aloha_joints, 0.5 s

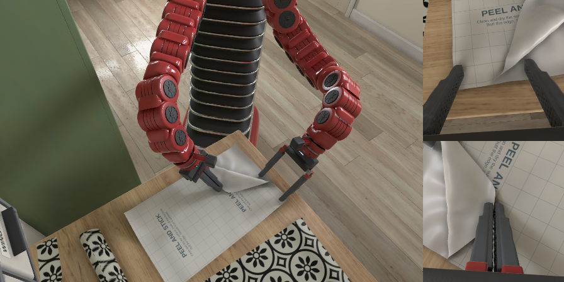R joints -47 24 24 1 45 -27 106, 659 96 817, 1 53 -85, 93 -32 -19, 2. L joints 15 9 18 21 73 -30 123, 627 251 821, 48 -50 -72, -72 -70 0, 80. Torso joints 677. Camera 1039 149 1595, -56 -10 -82, -19 98 0
[0.267, 0.149, 0.310, 0.372, 1.274, -0.517, 2.150, 1.00, -0.824, 0.424, 0.414, 0.011, 0.781, -0.479, 1.853, 0.02, 0.677]

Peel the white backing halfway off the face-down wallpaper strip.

[0.248, 0.145, 0.304, 0.357, 1.252, -0.504, 2.103, 1.00, -0.714, 0.434, 0.357, 0.015, 0.734, -0.482, 1.869, 0.00, 0.677]
